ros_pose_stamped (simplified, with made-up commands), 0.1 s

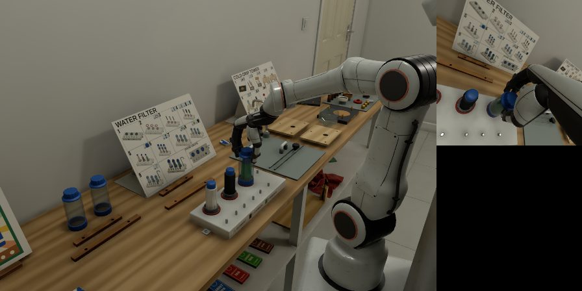R 457 -280 933, 1 -1 -100, 84 -54 1, 47, tips 16 32 176, 35 99 178, 9 102 178, -14 59 80, -31 59 72. Base. Camera 120 780 1517, 35 -83 -44, -92 -39 0
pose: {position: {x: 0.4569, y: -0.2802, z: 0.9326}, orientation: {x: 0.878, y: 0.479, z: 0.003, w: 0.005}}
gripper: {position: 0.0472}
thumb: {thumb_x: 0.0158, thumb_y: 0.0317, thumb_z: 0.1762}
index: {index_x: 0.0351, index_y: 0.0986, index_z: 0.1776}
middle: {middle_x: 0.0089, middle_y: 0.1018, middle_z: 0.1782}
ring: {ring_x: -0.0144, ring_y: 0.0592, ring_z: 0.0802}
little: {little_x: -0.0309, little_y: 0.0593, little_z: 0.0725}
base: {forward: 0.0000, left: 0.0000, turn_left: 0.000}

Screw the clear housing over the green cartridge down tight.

pose: {position: {x: 0.4564, y: -0.2805, z: 0.9330}, orientation: {x: 0.881, y: 0.473, z: 0.003, w: 0.003}}
gripper: {position: 0.0324}
thumb: {thumb_x: 0.0249, thumb_y: 0.0476, thumb_z: 0.1732}
index: {index_x: 0.0331, index_y: 0.0917, index_z: 0.1761}
middle: {middle_x: 0.0083, middle_y: 0.0926, middle_z: 0.1757}
ring: {ring_x: -0.0143, ring_y: 0.0606, ring_z: 0.0793}
little: {little_x: -0.0303, little_y: 0.0593, little_z: 0.0722}
base: {forward: 0.0000, left: 0.0002, turn_left: 0.000}
